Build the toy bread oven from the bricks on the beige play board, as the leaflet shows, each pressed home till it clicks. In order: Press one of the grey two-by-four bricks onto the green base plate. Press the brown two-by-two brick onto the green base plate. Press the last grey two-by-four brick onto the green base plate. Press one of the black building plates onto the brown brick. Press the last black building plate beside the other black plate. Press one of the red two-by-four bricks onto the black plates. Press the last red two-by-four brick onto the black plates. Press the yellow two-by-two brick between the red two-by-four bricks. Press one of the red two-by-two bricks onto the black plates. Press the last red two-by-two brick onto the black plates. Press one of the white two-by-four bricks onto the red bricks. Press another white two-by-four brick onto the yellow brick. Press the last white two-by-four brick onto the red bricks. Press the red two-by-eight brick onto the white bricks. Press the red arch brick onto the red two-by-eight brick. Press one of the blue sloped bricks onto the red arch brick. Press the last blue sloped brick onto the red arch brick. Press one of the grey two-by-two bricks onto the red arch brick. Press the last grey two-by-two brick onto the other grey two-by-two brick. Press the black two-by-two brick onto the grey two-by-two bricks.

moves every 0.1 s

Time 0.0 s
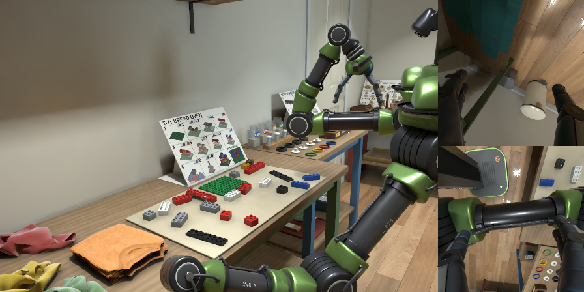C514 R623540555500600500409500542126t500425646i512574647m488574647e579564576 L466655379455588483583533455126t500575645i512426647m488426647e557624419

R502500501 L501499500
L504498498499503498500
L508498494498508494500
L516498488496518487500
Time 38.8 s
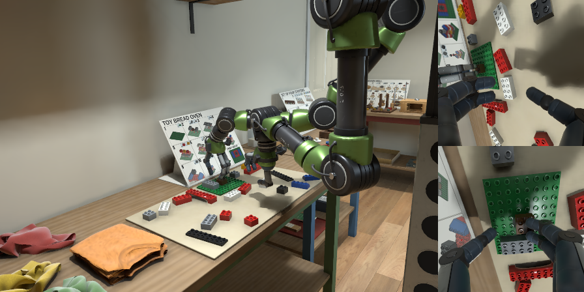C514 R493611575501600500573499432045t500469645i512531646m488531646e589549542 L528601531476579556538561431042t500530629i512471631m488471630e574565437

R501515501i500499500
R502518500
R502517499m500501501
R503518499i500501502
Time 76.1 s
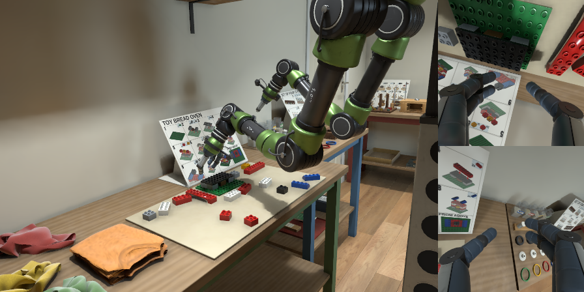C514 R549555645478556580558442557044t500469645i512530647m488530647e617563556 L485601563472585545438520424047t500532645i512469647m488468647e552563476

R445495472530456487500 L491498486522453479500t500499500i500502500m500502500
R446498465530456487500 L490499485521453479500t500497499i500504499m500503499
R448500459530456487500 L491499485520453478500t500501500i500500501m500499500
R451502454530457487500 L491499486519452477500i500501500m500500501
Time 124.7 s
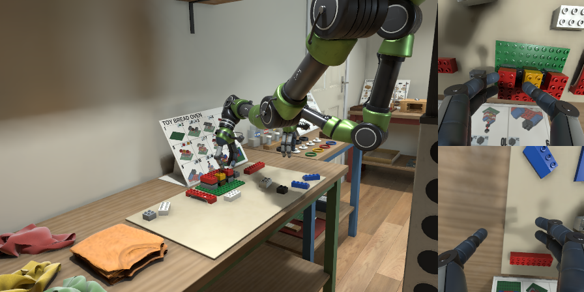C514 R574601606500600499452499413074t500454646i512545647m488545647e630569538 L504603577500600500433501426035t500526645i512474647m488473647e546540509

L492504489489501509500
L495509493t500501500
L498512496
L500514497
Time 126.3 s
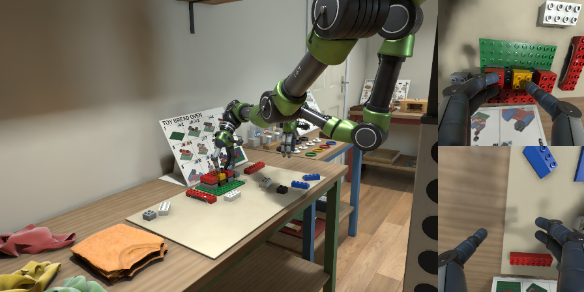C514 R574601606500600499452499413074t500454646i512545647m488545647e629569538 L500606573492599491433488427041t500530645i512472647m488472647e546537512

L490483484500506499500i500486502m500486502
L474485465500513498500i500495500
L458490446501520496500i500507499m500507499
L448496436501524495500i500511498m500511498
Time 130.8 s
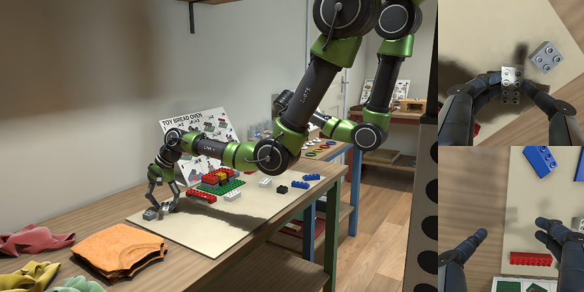C514 R574601606500600499452499413074t500454646i512545647m488545647e630569538 L449618517502600500400502500027t500523645i512479647m488479647e537561467

L501495500m500514495
L502488502500499500500i500512496
L508478510500495499500
L518469524500488499500
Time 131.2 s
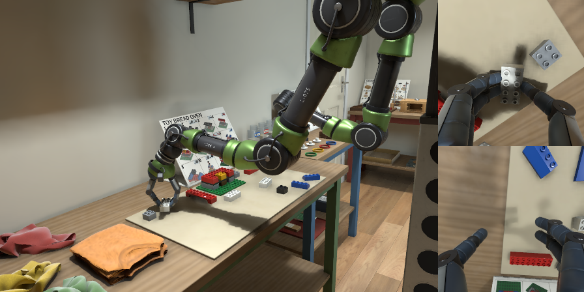C514 R574601606500600499451499413074t500454646i512545647m488545647e630569538 L450614519502600500400502497026t500522645i512479647m488479647e537561468

L529466537501481499500
L536470547501476500500
L540475552500473499500
L541481555500472499500
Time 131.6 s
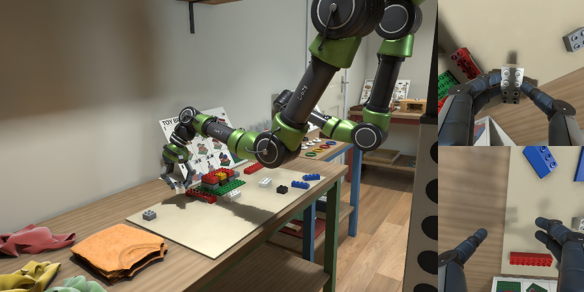C514 R574601606500600499451499413074t500454646i512545647m488545647e630569538 L463604534503600502404503471026t500522645i512479647m488479647e538559475

L542485556500472499500
L542489556500472499500
L543491556501472498500
L543494556501471498500
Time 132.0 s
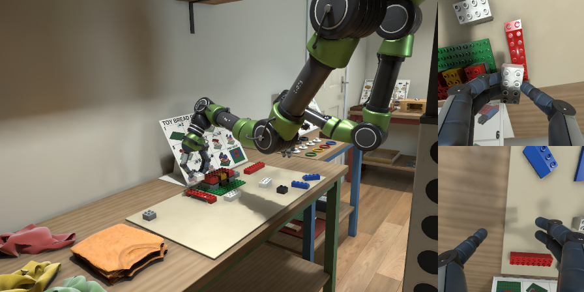C514 R574601606500600499452499413074t500454646i512545647m488545647e630569538 L475601550503600503417504445026t500522645i512479647m488479647e539553488

L537499548500475498500
L526505533500482499500
L515507518500490499500
hold
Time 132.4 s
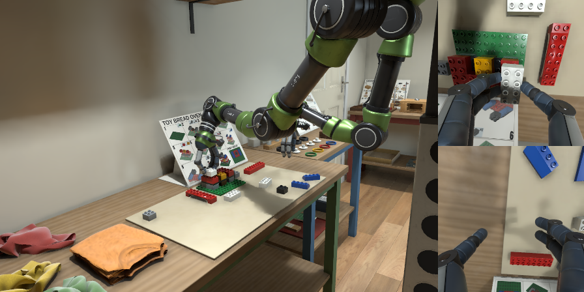C514 R574601606500600499452499413074t500454646i512545647m488545647e630569538 L486602563503600504432505427026t500522645i512479646m488479647e539547498

hold
hold
hold
L502501499500500501500
L504502500499500502500
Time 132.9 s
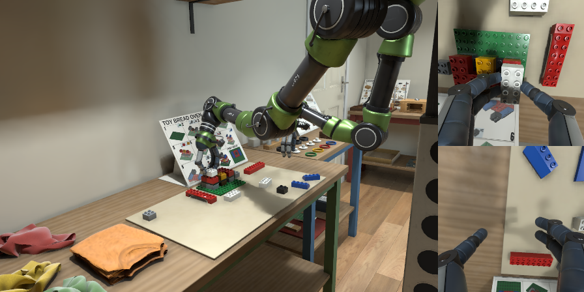C514 R574601606500600499451499413074t500454646i512545647m488545647e630569538 L486603563504600504433505426026t500522645i512479646m488479647e539546499

L504502499
L503502499499500501500
hold
L501501499
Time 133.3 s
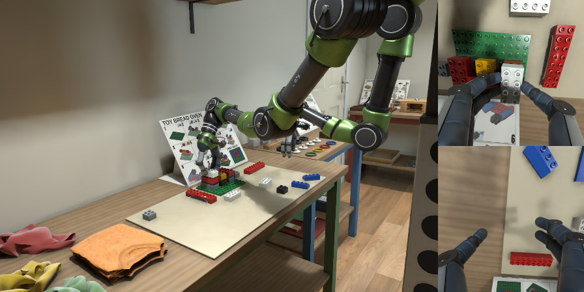C514 R574601606500600499451499413074t500454646i512545647m488545647e630569538 L487604563502600503433503426026t500522645i512479646m488479647e540547499

L500501499
L500502499
L500502499
L501502499
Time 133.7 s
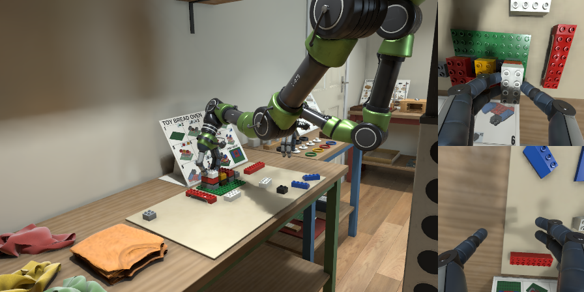C514 R574601606500600499452499413074t500454646i512545647m488545647e630569538 L487604563502600503433503426026t500522645i512479646m488479647e540546499

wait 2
Lt500488496i500509497m500510497
L500500499t500496499i500503499m500504499
Lt500501500i500499500m500499500
L501498499t500502500i500498500m500498500
L501492499t500503500i500497500m500497500
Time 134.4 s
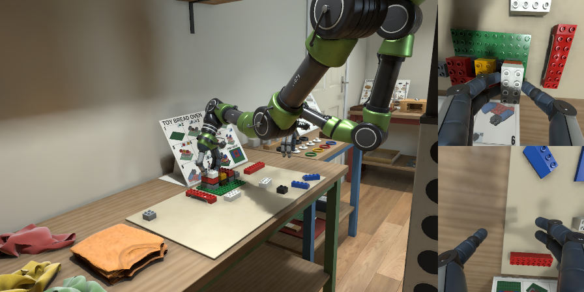C514 R574601606500600499452499413074t500454646i512545647m488545647e630569538 L487604563502600503433503426029t500524645i512477647m488478647e540546499

L500486498t500504500i500496500m500496500
L498482495500499501500t500507500i500493500m500492500
L495484491499499501500
L490490486498498501500
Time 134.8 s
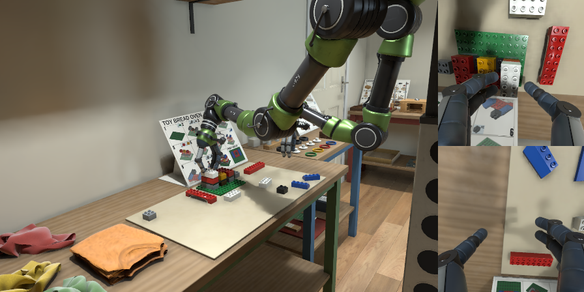C514 R574601606500600499452499413074t500454646i512545647m488545647e630569538 L486600562501600503433503426042t500530645i512471647m488471647e540547499

L486497482498499501500t500501500
L488504485498499501500
L493509491
L498514496
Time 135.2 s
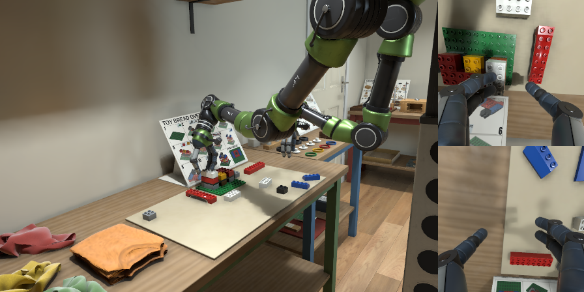C514 R574601606500600499452499413074t500454646i512545647m488545647e630569538 L483600558501600500434501425045t500532645i512470647m488469647e538547497

L500516499
L501519499m500499500
L501521498
L501520498
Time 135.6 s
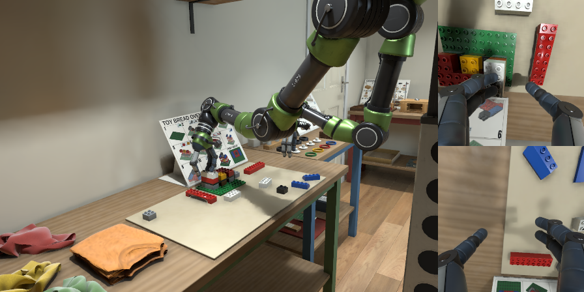C514 R575601606500600499452499413074t500454646i512545647m488545647e630569538 L482603558500600502434502425041t500532645i512473645m488473645e538547497

Li500495502m500495502
Li500494503m500494503
Li500493504m500493504
Li500492504m500492504
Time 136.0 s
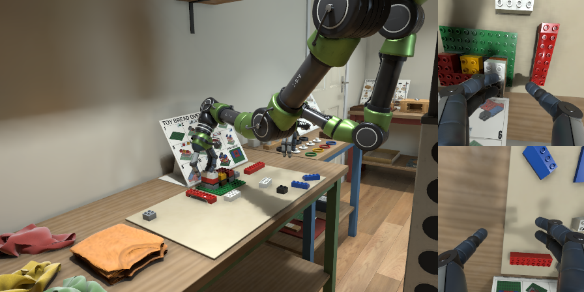C514 R575601606500600500452499413074t500454646i512545647m488545647e629569538 L482603558501600503434503425041t500532645i512474644m488474644e538547497

Li500491505m500491504
L501511497t500499500i500495503m500495503
L501500498i500494503m500494503
L502491498i500494503m500494503
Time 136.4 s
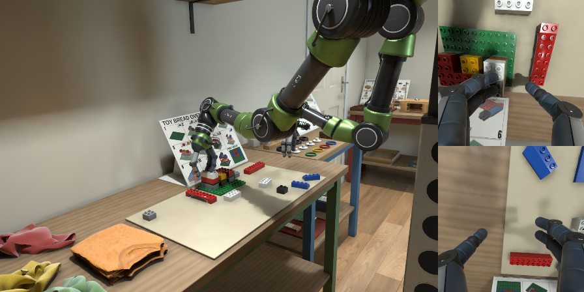C514 R574601606500600499452499413074t500454646i512545647m488545647e629569538 L482602558502600503434503425042t500531645i512472645m488472646e538547497

L503485498497501502500i500494503m500494503
L508483494498510502500
L517485488499525501500i500499500m500499500
L525492482500538500500i500503499m500502499
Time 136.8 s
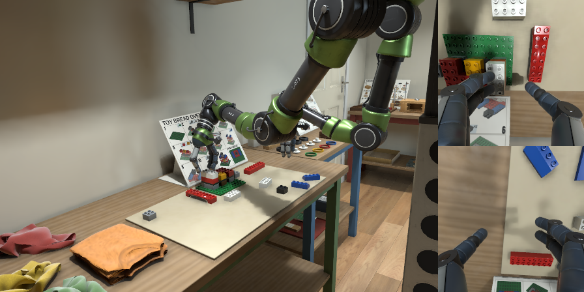C514 R574601606500600499451499413074t500454646i512545647m488545647e630570538 L484598557501600500426501432047t500531645i512467648m488467648e541550494

L529498479500545500500m500503498
L529502478500548500500
L529505479500549500500
L529507479500550500500i500501499
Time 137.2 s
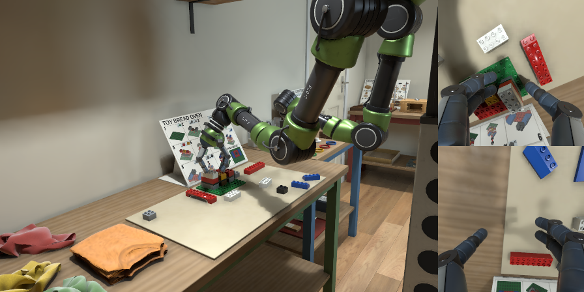C514 R574601606500600499451499413074t500454646i512545647m488545647e630569538 L493598550501600500402501479044t500531645i512470647m488470646e551561480

L530509479500550500500
L530511478500549500500
L530514478500549499500
L526517481501543499500
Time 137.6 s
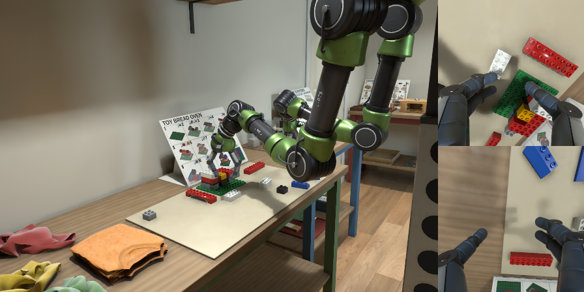C514 R574601606500600499451499413074t500454646i512545647m488545647e630569538 L503602543501600499407502536043t500531645i512471646m488470646e559568464

L520520486501533499500
L513517491501521500500
hold
hold
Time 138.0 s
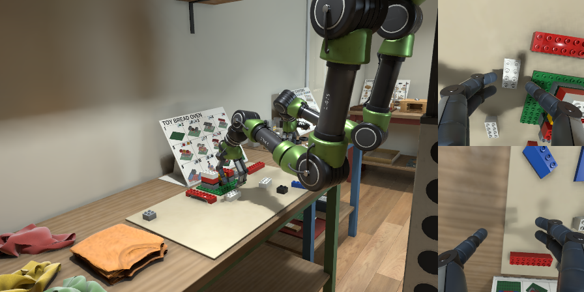C514 R574601606500600499452499413074t500454646i512545647m488545647e630569538 L508608539501600499422502562043t500531645i512471646m488470646e563570456

L501501499
hold
hold
hold
L500512498500501500500
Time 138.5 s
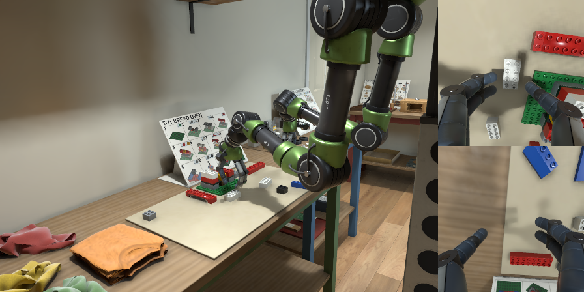C514 R574601606500600499452499413074t500454646i512545647m488545647e630569538 L508608539501600499422502563043t500531645i512471646m488470646e564570455

L500524497
L500529497
L500526498
L500516499
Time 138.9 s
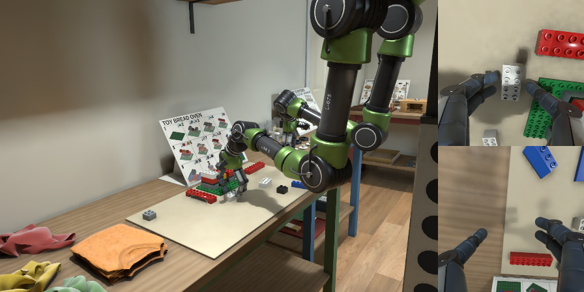C514 R574601606500600499452499413074t500454646i512545647m488545647e630569538 L508616538502600499423502564043t500531645i512471646m488470646e564570454

L501508499
L501502499500500500500
hold
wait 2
Lt500495500i500504500m500505500
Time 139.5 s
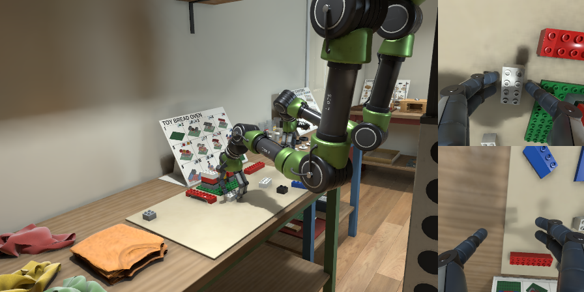C514 R574601606500600499452499413074t500454646i512545647m488545647e630569538 L508618538502600499423502564043t500531645i512471646m488470646e564570454

hold
Li500504500
Lt500495500i500504500m500504500
Li500504500m500504500
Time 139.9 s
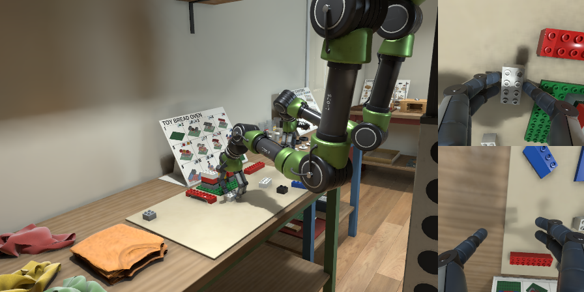C514 R574601606500600499452499413074t500454646i512545647m488545647e630569538 L508618538502600499423502564033t500525645i512475646m488475646e564570454

Lt500495500i500504500m500504500
Lt500501500i500504500m500504500
Lt500497499i500502499m500502499
Lt500491497i500506498m500506498
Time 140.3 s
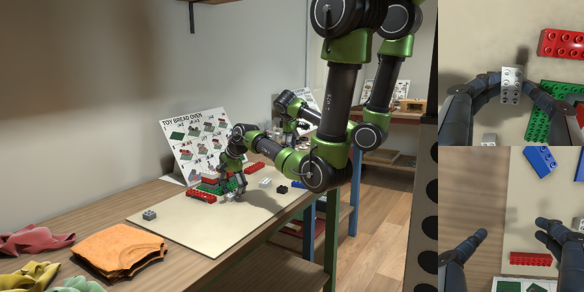C514 R574601606500600499452499413074t500454646i512545647m488545647e630569538 L508618538502600499423502564029t500524645i512478646m488478646e564570454

Lt500484494i500509497m500510497
L500495500t500484494i500511497m500511497
L500486500i500512497m500512497
L497471507m500512496
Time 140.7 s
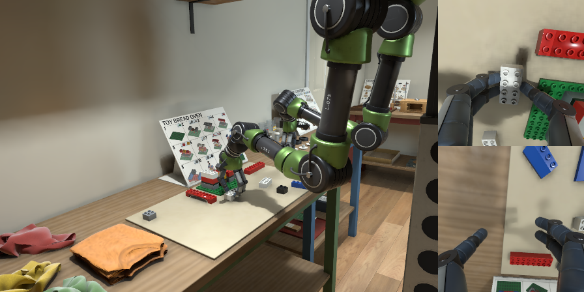C514 R574601606500600499452499413074t500454646i512545647m488545647e630569538 L508616538502600499423502564026t500521644i512478646m488478646e564570454

L491455519500501499500
L484448535i500512496
L478450549499502499500
L473460560
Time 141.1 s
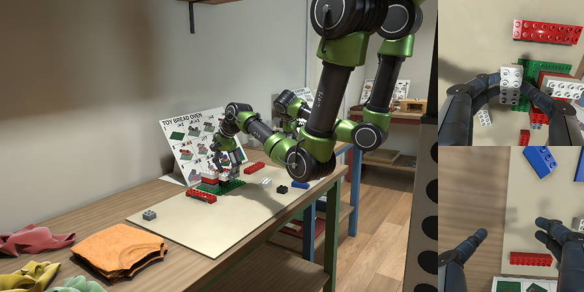C514 R574601606500600499451499413074t500454646i512545647m488545647e630569538 L503600551503600498424503565026t500521644i512478646m488478646e558567465

L470471566499502499500
L471487564499501499500
L475507556499501499500
L482519541500501499500
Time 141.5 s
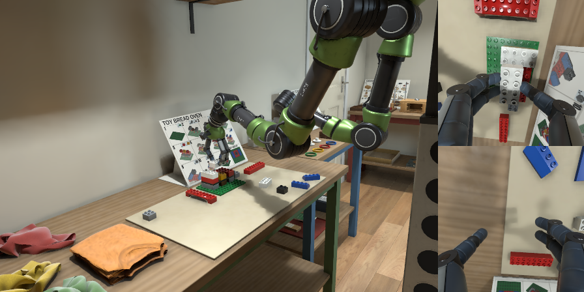C514 R574601606500600499452499413074t500454646i512545647m488545647e630569538 L494597572504600496425506566026t500521644i512478646m488478646e547557486

L490523523
L496518509
hold
hold
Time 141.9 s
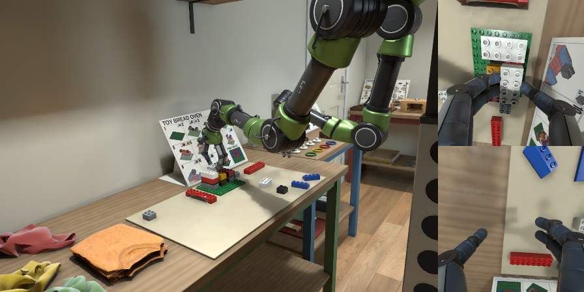C514 R574601606500600499452499413074t500454646i512545647m488545647e630569538 L492603576504600496425506566026t500521644i512478646m488478646e545554491

hold
hold
hold
L499501498
L498502497499500501500
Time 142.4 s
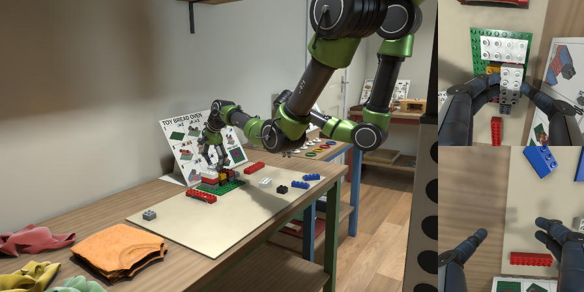C514 R574601606500600499451499413074t500454646i512545647m488545647e630569538 L492603576504600497425506566026t500521644i512478646m488478646e545554490

L498502496
L498501497
L499501498500500500500
hold
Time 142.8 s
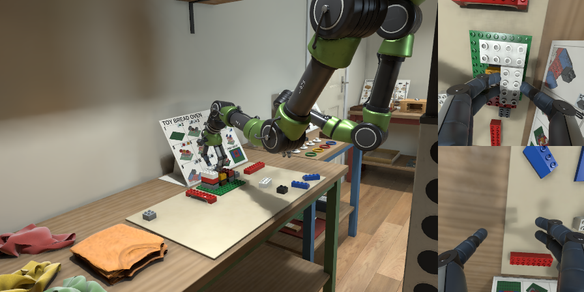C514 R574601606500600499452499413074t500454646i512545647m488545647e630569538 L491604575504600496425506566026t500521644i512478646m488478646e545554490

L500501499
L501501499t500487496i500512496
L501502499
L501502499
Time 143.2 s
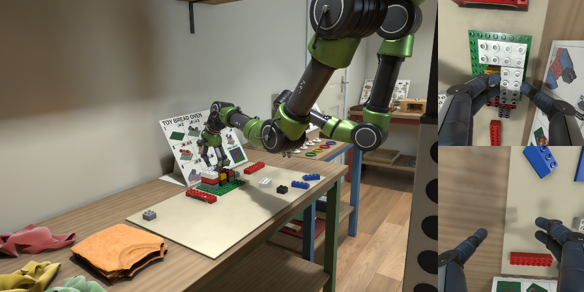C514 R574601606500600499452499413074t500454646i512545647m488545647e630569538 L491605575504600496425506566026t500521644i512478646m488478646e544554490

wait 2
Lt500490497i500509497m500509497
Lt500497499i500503499m500503499
L501500499t500501500i500499500m500499500
L501499499t500502500i500498500m500498500
L501492498t500503500i500497500m500497500
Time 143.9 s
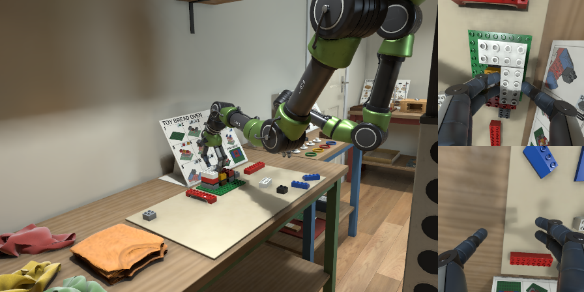C514 R574601606500600499452499413074t500454646i512545647m488545647e630569538 L491605575504600496425506566030t500523644i512476646m488477646e544554490

L500485499t500504500i500496500m500496500
L497481501501500501500t500507500i500494500m500494500
L494483505502500501500
L488489510503500503500t500504501
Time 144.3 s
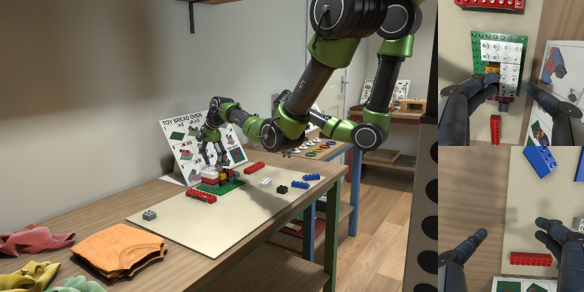C514 R574601606500600499451499413074t500454646i512545647m488545647e630569538 L490600576503600497425504566042t500530645i512471646m488471646e544554491

L484496513504500503500
L487504510503500503500
L492509506
L497514501
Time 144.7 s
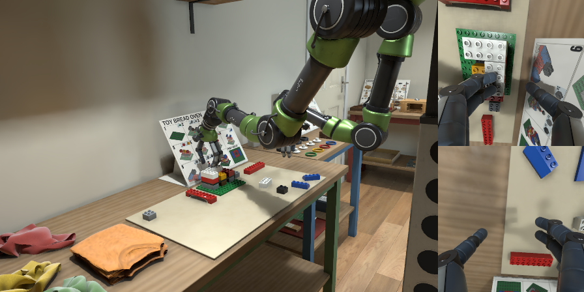C514 R574601606500600499452499413074t500454646i512545647m488545647e630569538 L486601580500600500425500566044t500531646i512470646m488470646e542552493

L500516499
L501519498i500499501m500499501
L501522498
L500521498i500498502m500498502
